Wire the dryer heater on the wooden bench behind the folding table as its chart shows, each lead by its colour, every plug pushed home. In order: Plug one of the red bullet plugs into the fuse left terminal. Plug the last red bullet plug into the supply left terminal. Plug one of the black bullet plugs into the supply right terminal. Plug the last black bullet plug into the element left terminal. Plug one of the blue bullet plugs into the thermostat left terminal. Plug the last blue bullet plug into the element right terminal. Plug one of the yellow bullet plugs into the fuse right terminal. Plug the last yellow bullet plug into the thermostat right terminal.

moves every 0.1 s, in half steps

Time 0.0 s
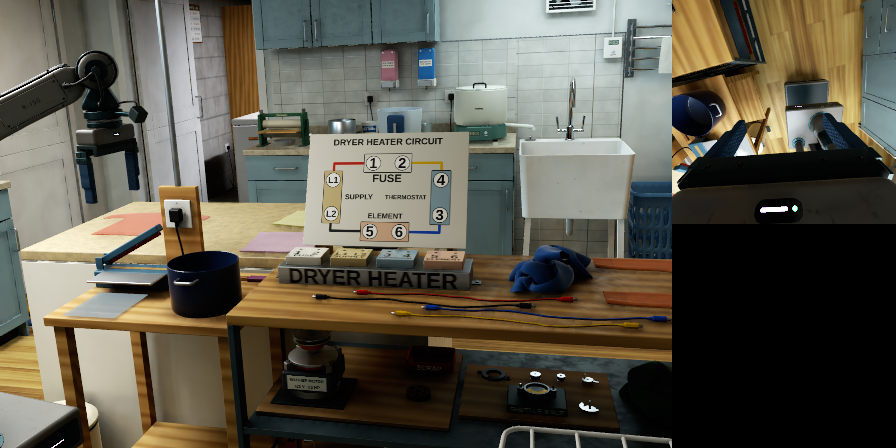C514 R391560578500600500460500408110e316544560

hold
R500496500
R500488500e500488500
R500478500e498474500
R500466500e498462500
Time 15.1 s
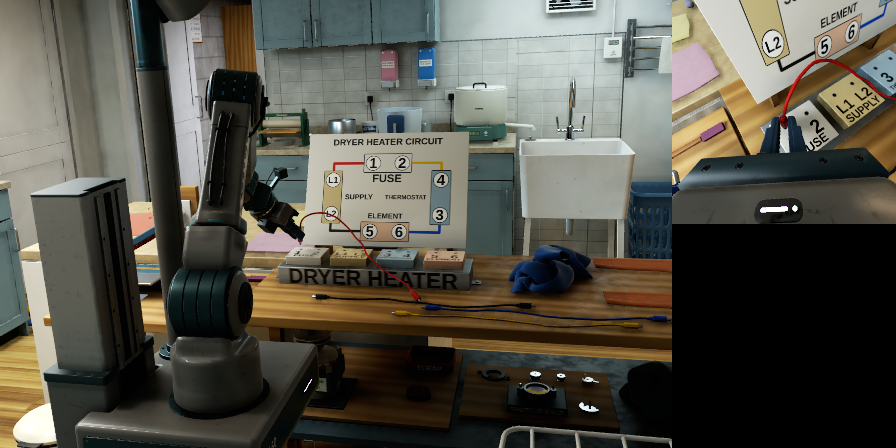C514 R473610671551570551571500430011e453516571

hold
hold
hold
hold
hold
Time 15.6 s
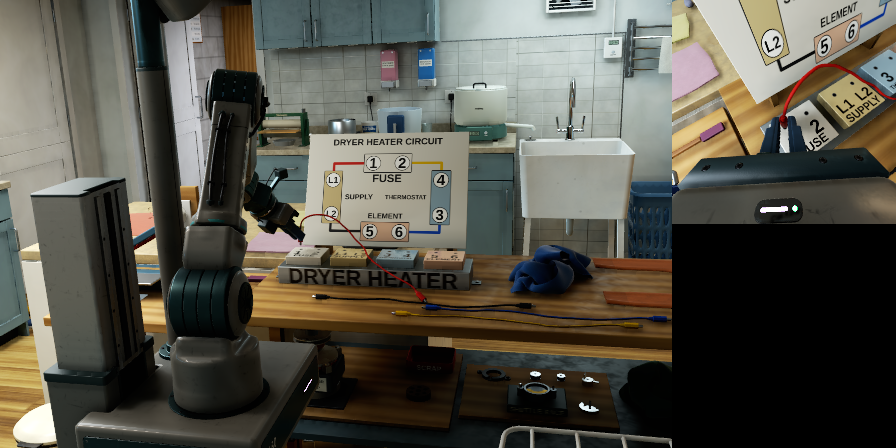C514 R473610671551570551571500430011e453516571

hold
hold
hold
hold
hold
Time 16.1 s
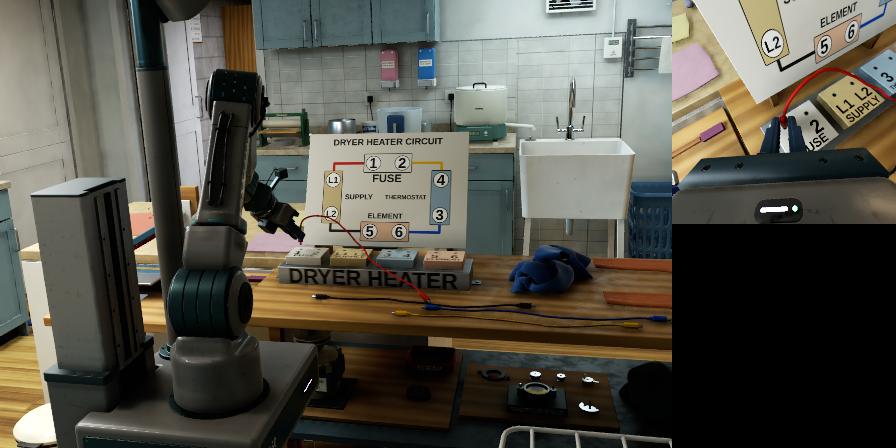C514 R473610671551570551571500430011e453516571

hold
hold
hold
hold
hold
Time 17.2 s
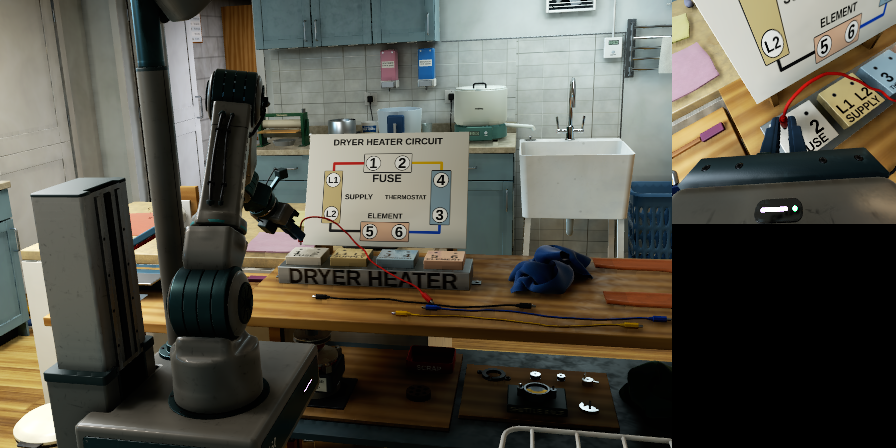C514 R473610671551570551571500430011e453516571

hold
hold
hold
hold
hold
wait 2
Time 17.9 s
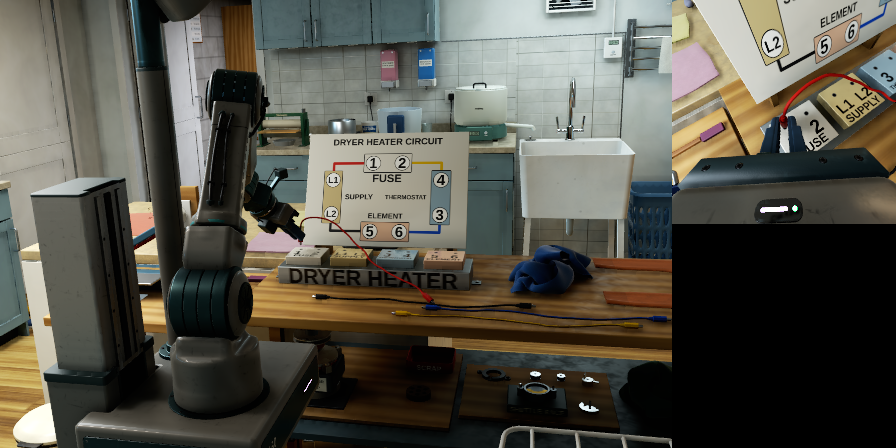C514 R473610671551570551571500430011e453516571

hold
hold
hold
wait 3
R500504500
R500510500
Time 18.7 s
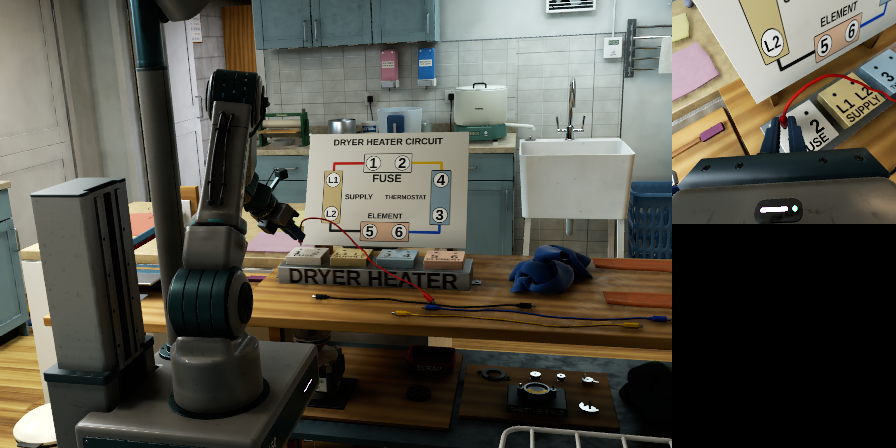C514 R473611671551570551571500430011e453516571

R500512500
R498510499
R498510499
R498512499
R500512500e492504504
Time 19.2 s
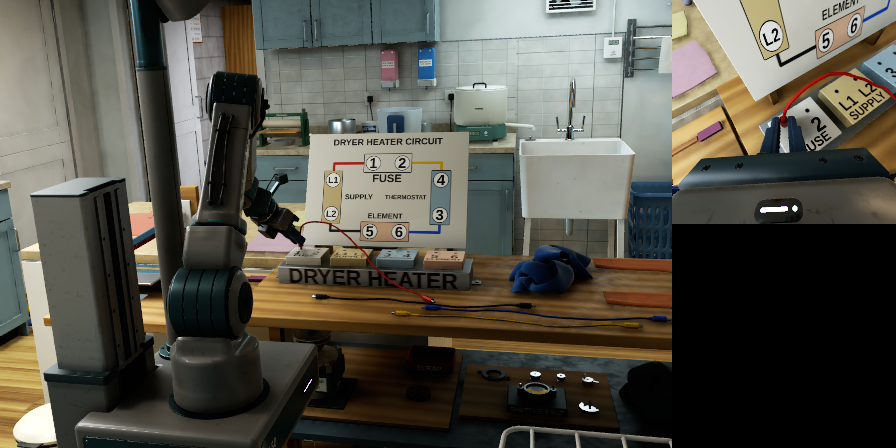C514 R473613671551569551571500429011e453517573

R500514500
R500518500
R500520500
R500522500
R500526500
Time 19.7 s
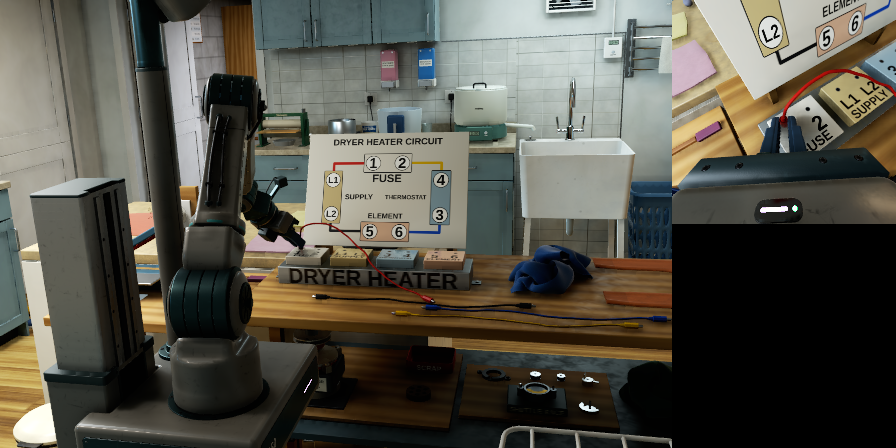C514 R473615671551569551571500429011e452518574

R500526500
R498528499
R498532499
R498534499
hold
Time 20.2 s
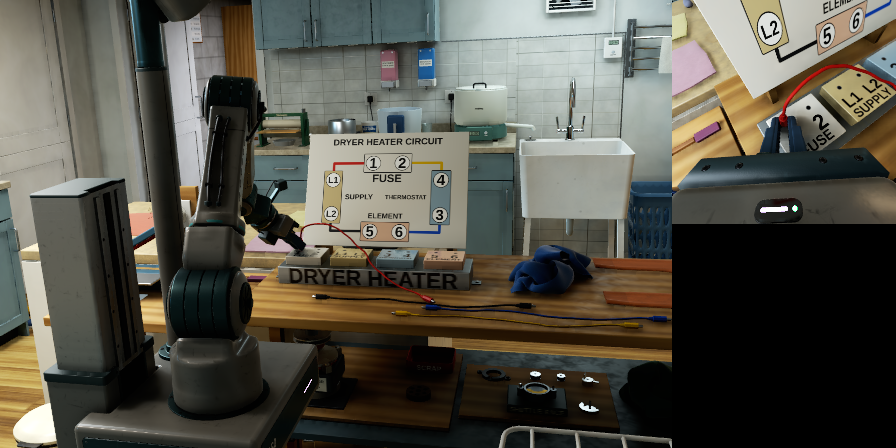C514 R473616671552568552571500429011e451519575

R499502502497500500500
R500502500496498502500
hold
hold
R499502502500500500500
hold
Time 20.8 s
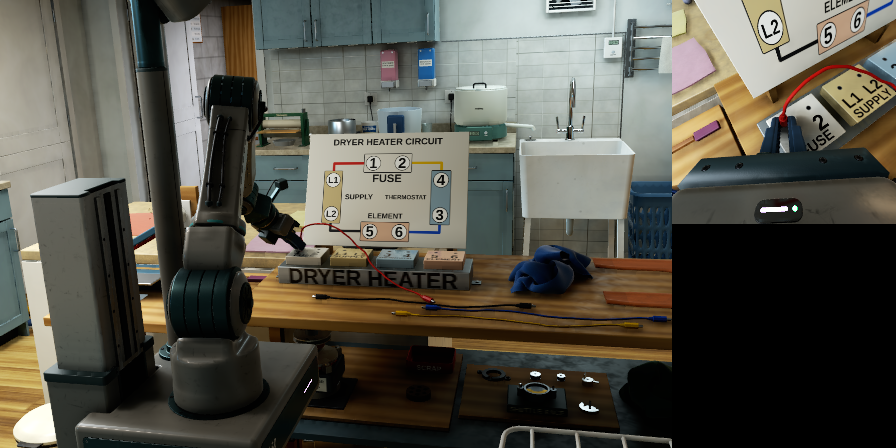C514 R473616671551569552571500430011e452519574

R498502499499500502512
hold
hold
hold
R496502499
R492498497499500502500
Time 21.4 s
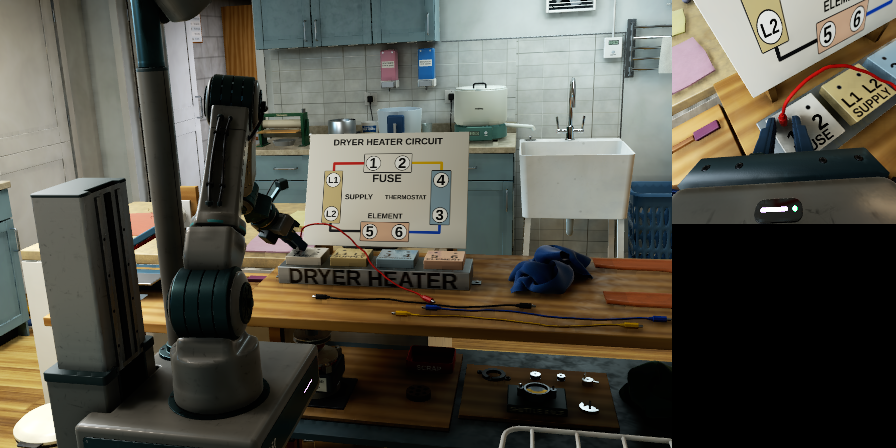C514 R473616671551569551571500430023e452518574

R487492490
R485486484499500502500
R483480477496500505500
R479474471490500510500
R482470461484500515500
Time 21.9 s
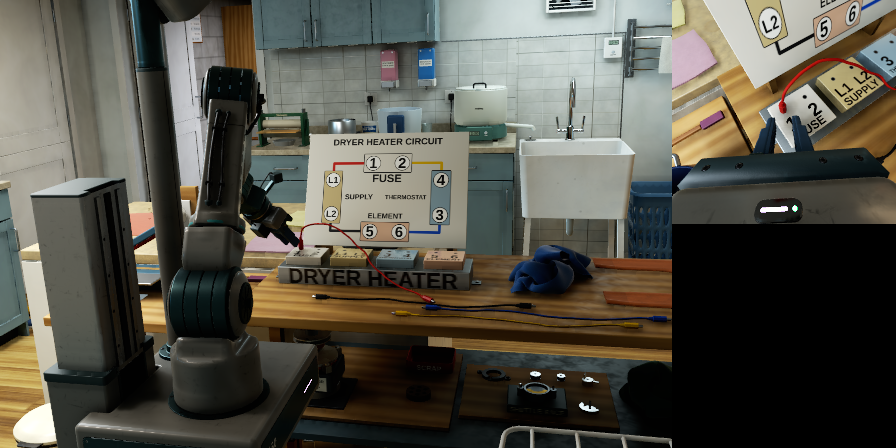C514 R468611665547575547571500430023e452515569

R493470452476500522500
R510474447471500528505
R532482449467500530500
R547492455466496532505
R556500462465486533500
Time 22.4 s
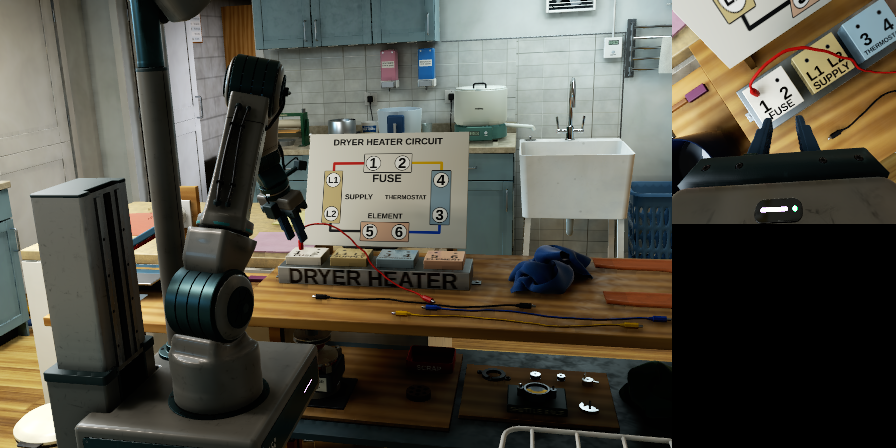C514 R474606652524594525573499432033e464511560

R561504466463476532505
R561506466463464529500
R560506468459454527505
R563506467457448523500
R563506467457444517505
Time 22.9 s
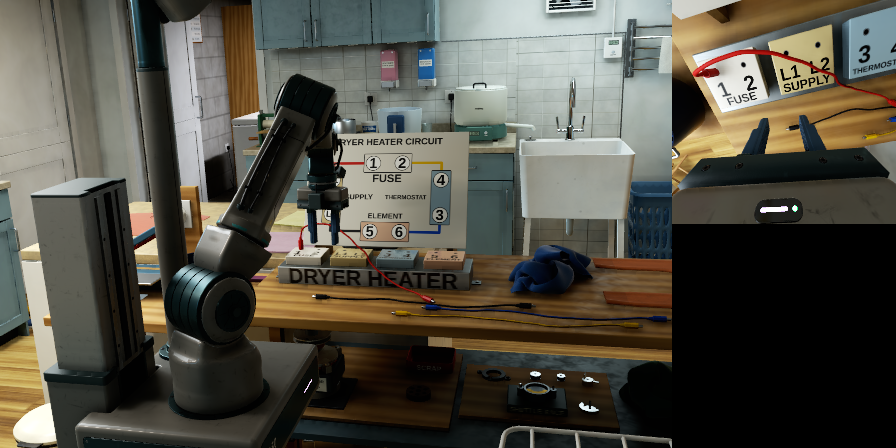C514 R491607644497600492594500465048e485521563

R560504468455442513500
R560504468452444507505
R560506468452444501500
R560506468452442497504
R560504468453442492500
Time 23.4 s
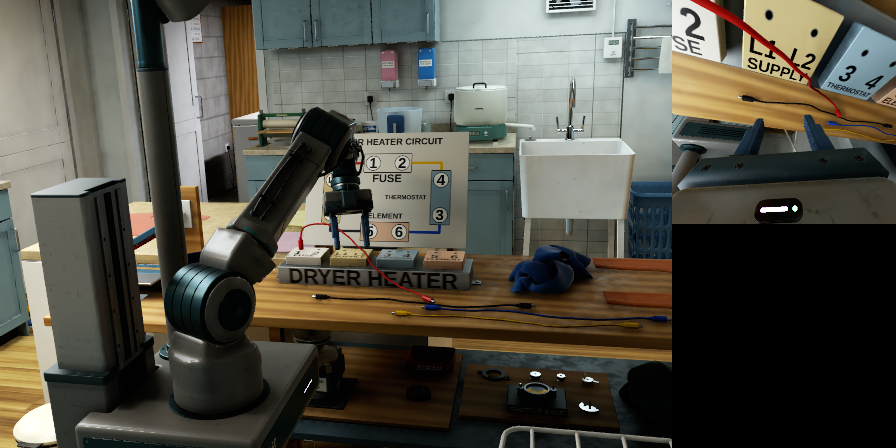C514 R506609635508587452598500518057e491537577

R560504468457442487505
R560506468464442485500e494510511
R559506469474442485504e499488492
R555506471484442488500e502468474
R548506473492442491500e503456460
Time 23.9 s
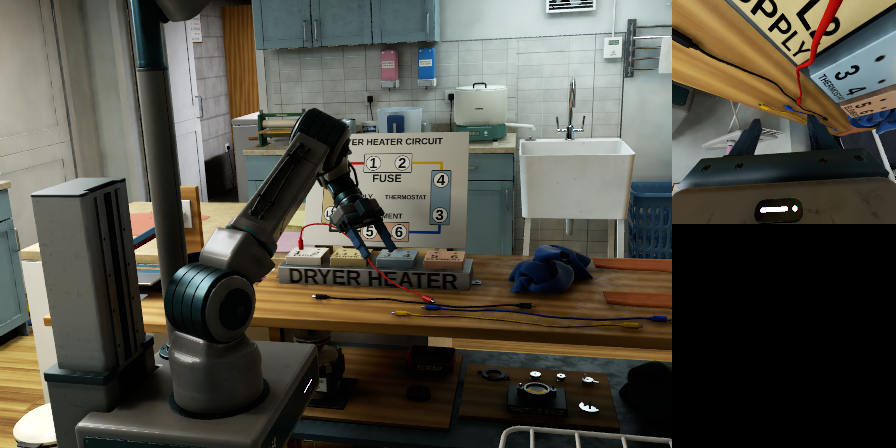C514 R520610627542572444579501561066e490538578

R540510477496442495500
R532516484500444497500
R520520490500450500500
R510520493500458500500
R504516498500470500500
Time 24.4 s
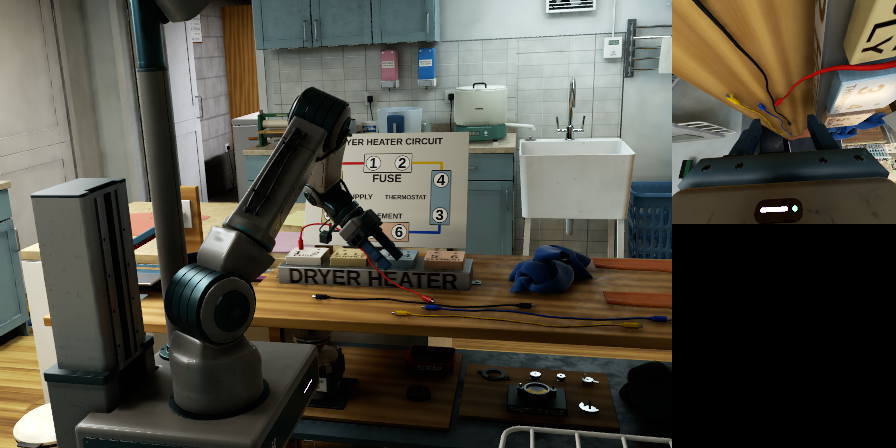C514 R528615623566569471539501592066e491527567

R500512500502482501500
R500512500502492501500
R501512498
R501510498
R500506500
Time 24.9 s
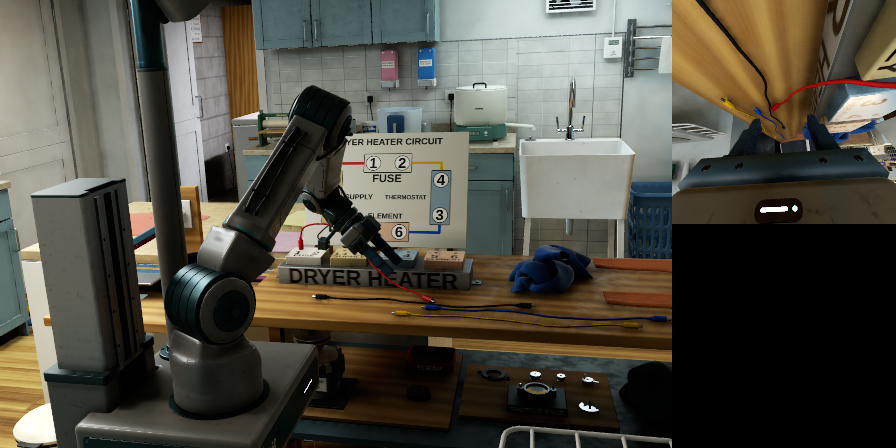C514 R528618623567570475534500594066e491527565

hold
hold
R516502489500504500460
R531504479500508500500
R539508475500510500500
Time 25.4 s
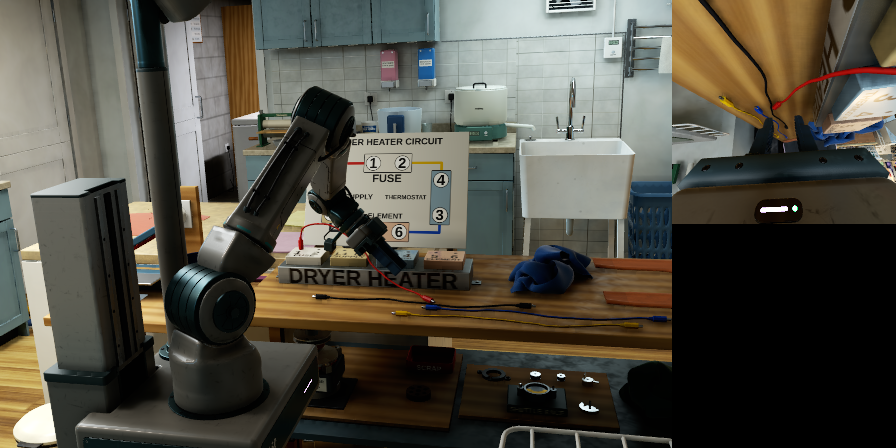C514 R531619621566570473537500593030e492527565

R539510475500510500500
R538514476502508501500
R539518475502508501500
R538522473500510500500e526516492
R535526477500510500500
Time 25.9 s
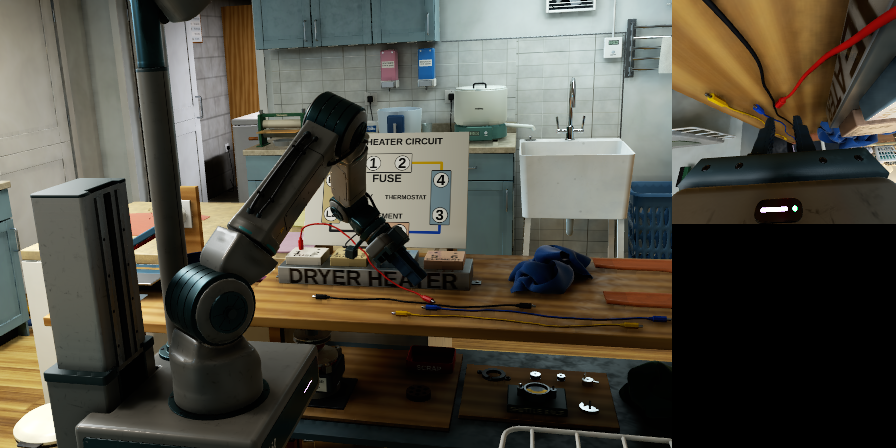C514 R542624614563570467546500589026e498529563

R529530482
R518532489500504500500
R508530493
R503524500
R505514504
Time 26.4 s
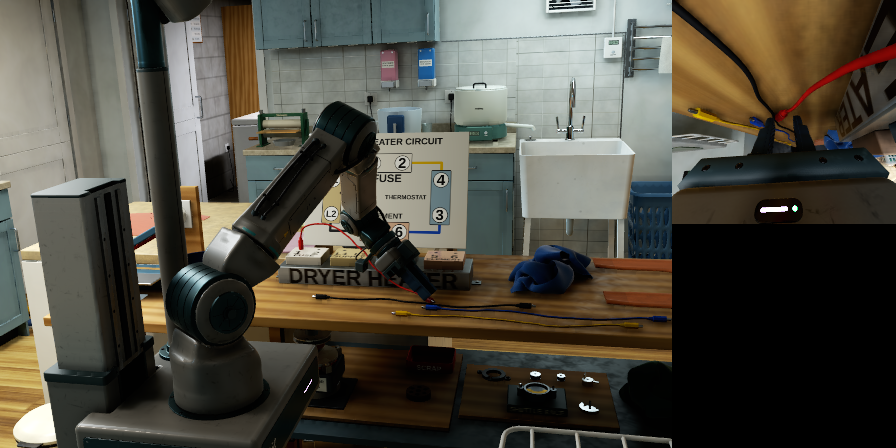C514 R546631612562570466548500588026e501534564

R510506507
R513502510
R513500510
hold
R503500502500500500484
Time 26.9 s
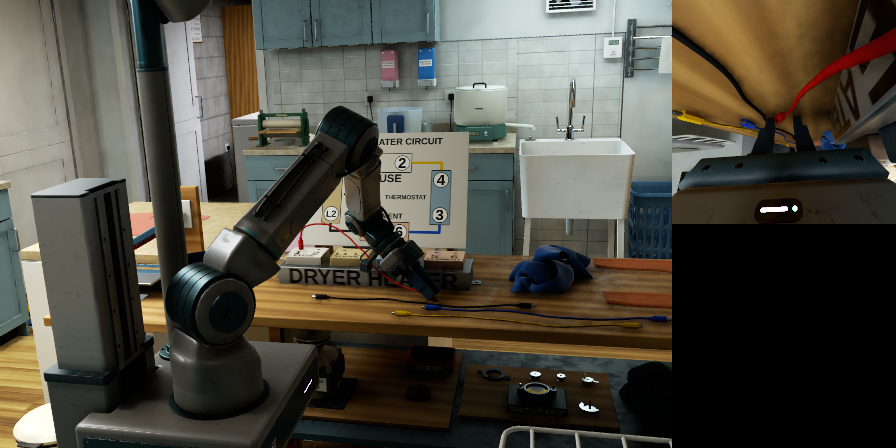C514 R549632614562570466548500588026e502536565

hold
hold
hold
hold
R498506499500500500497
R498514499
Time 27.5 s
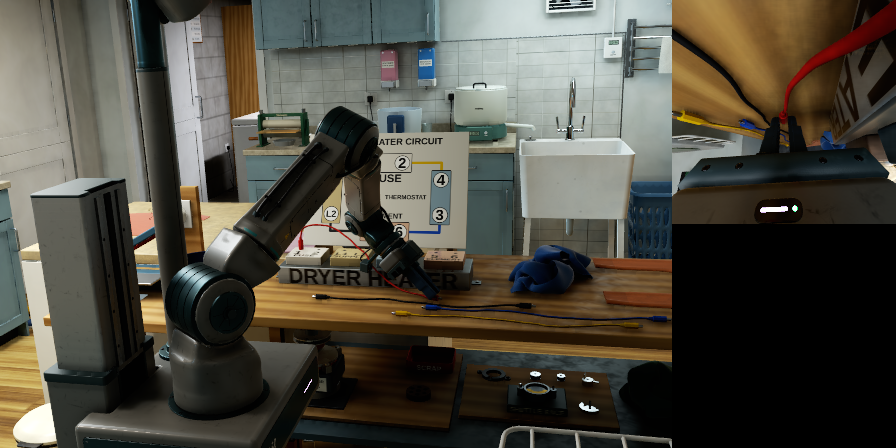C514 R549632614562570466548500588012e502536565

R500518500
R500518500
R501510498
R501506498500498503490
hold
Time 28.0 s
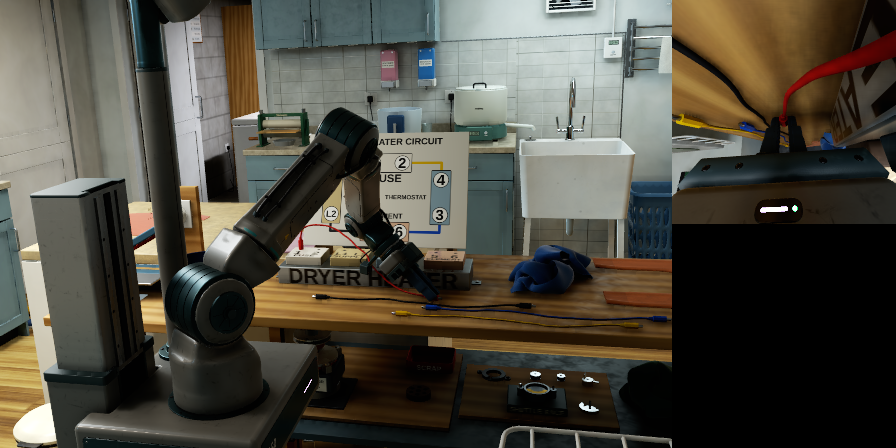C514 R549633614563570466548500588011e503537566

hold
hold
R500500500500500500500
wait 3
R500500500500500500515
hold
hold
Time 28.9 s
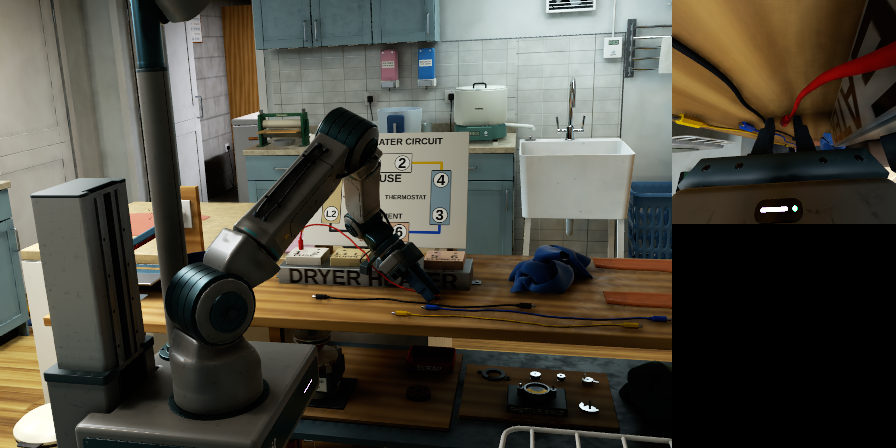C514 R549633614563570466548500588026e502537566

hold
R501498498
R501490498502500501500
R500480497502500501504
R498472499
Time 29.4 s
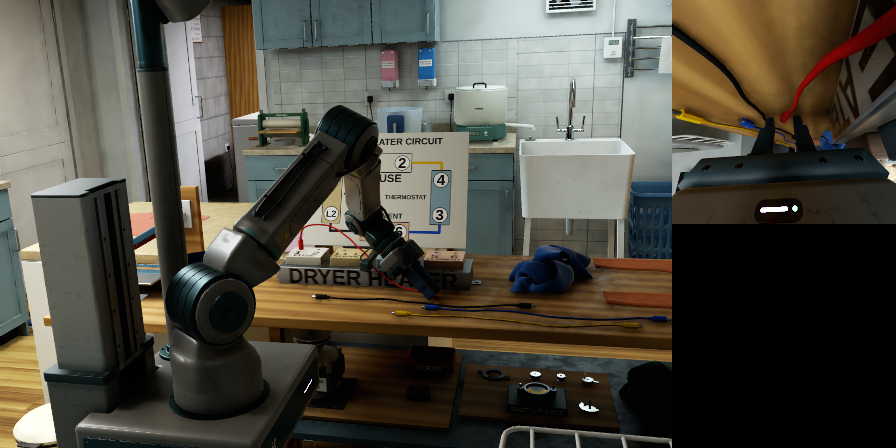C514 R549631614562571466548500588028e502535565

R500472500500500500504
R500476500
R501482498
R500488500
R500494500
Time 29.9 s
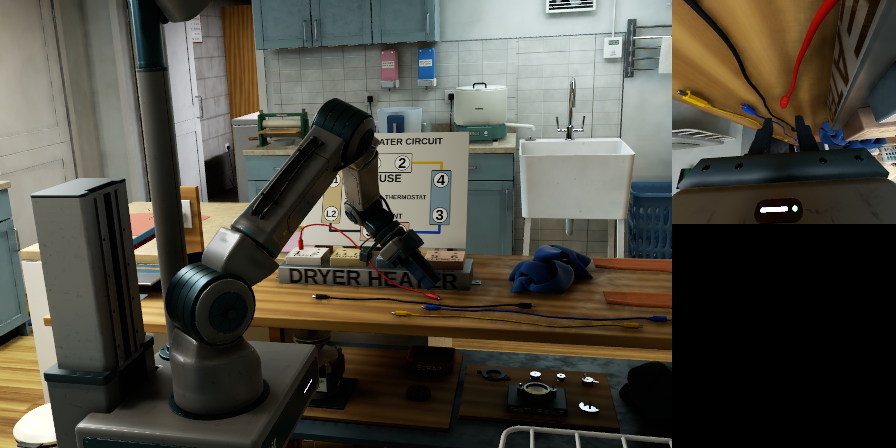C514 R549625614562571466548500588032e501532563

hold
hold
R501514506499486502500
R502528511499474502500
R500530507500480500500
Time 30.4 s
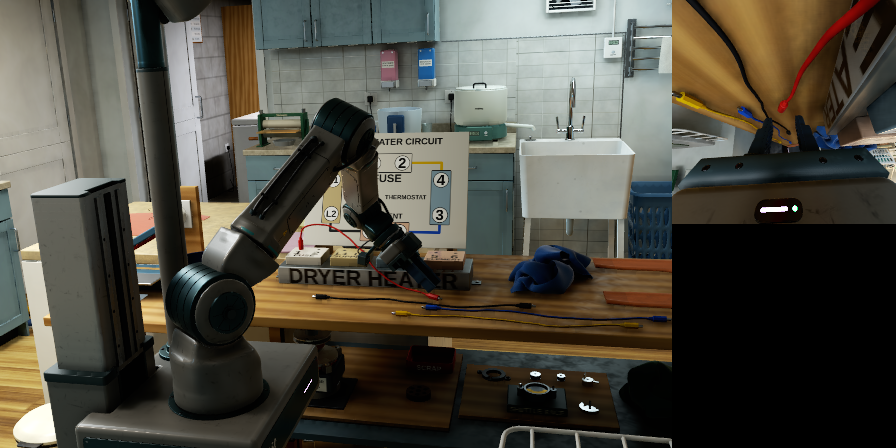C514 R549628615565571472539501592032e501532563

R498524503
R499514502
R500508500500500500478
hold
hold
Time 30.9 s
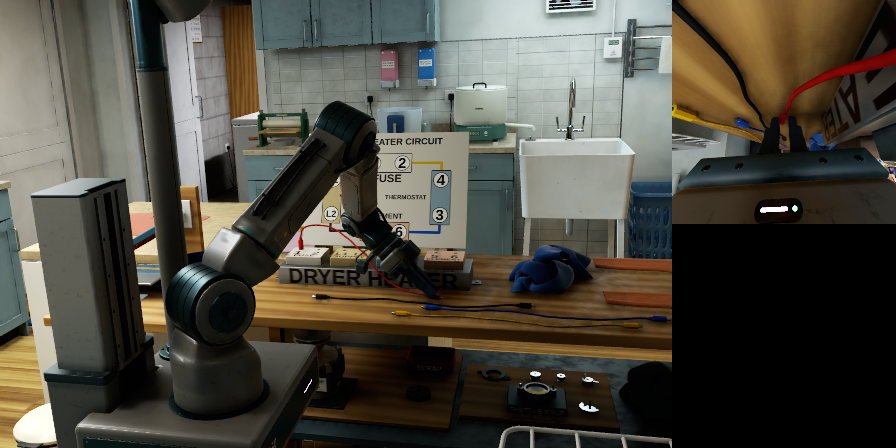C514 R549632615566571474536500593012e501534563

hold
hold
R500508500
R500514500
R500518500500500500497
